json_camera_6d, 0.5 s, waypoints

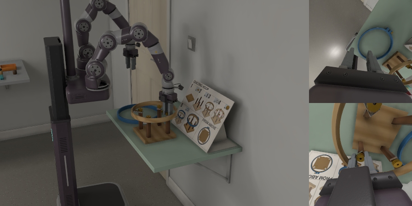R 75 55 2090, 1 93 37, -72 -25 65, 25. L -154 -234 2456, 0 93 36, 73 25 -64, 39. Base. Camera 972, -1 -93 -37
{"right": {"position": [0.075, 0.055, 2.090], "rotation": [-0.698, 0.271, -0.663, -0.716, -0.253, 0.650], "gripper": 0.025}, "left": {"position": [-0.154, -0.234, 2.456], "rotation": [0.686, -0.262, 0.679, 0.728, 0.246, -0.640], "gripper": 0.039}, "base": [0.000, 0.000, 0.000]}

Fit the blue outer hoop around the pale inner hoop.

{"right": {"position": [0.074, 0.043, 2.089], "rotation": [-0.697, 0.271, -0.664, -0.717, -0.254, 0.650], "gripper": 0.039}, "left": {"position": [-0.154, -0.234, 2.456], "rotation": [0.686, -0.262, 0.679, 0.728, 0.246, -0.640], "gripper": 0.039}, "base": [0.000, 0.000, 0.000]}
